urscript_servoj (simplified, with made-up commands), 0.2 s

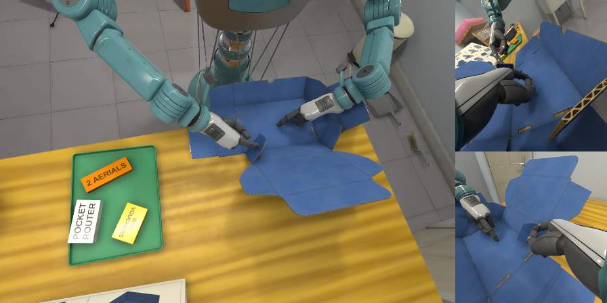R joints 49 47 -56 90 95 -46 12, 493 -144 880, -32 59 -74, 92 39 -9, 0, tips 33 78 95, 29 109 122, 6 41 64. L joints 43 24 -46 86 70 -67 -46, 479 66 825, 1 -7 -100, -16 98 -7, 0, tips 33 -78 95, 29 -110 121, 6 -40 64. Torso joints 318. Base. Camera 719 -303 1449, -28 19 -94, 23 97 12
right: servoj([0.8487, 0.8243, -0.9812, 1.5661, 1.6572, -0.8052, 0.2013])
right: rq_move(255)
right: set_thumb([0.033, 0.078, 0.095])
right: set_index([0.029, 0.109, 0.122])
right: set_middle([0.006, 0.041, 0.064])
left: servoj([0.7544, 0.4229, -0.8046, 1.4934, 1.2229, -1.1616, -0.8056])
left: rq_move(255)
left: set_thumb([0.033, -0.078, 0.095])
left: set_index([0.029, -0.110, 0.121])
left: set_middle([0.006, -0.040, 0.064])
set_torso([0.318])
set_base([0.000, 0.000, 0.0000])

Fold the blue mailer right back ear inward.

right: servoj([0.8533, 0.8019, -0.9863, 1.5474, 1.6468, -0.8037, 0.2022])
right: set_thumb([0.032, 0.078, 0.095])
right: set_index([0.029, 0.110, 0.121])
left: servoj([0.7610, 0.4150, -0.8244, 1.4832, 1.1874, -1.1687, -0.7842])
left: set_index([0.027, -0.105, 0.123])
set_base([0.000, 0.000, -0.0001])
